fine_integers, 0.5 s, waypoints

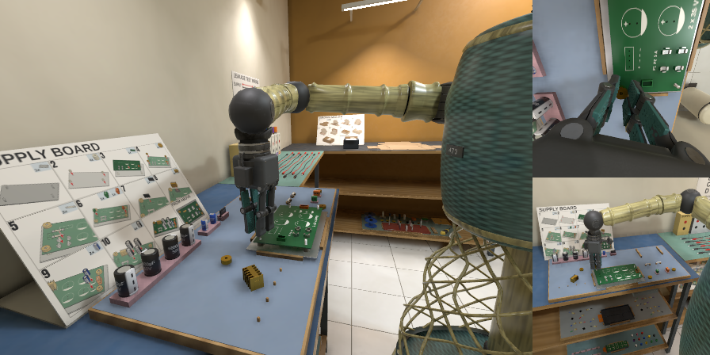R 683 157 79, 0 0 -100, -83 55 0, 17. Base. Camera 627 648 300, 7 -97 -24, -100 -6 -5
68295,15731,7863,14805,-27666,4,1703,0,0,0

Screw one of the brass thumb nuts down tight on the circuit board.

68275,15729,7553,14803,-27667,1,1203,-9,1,-1
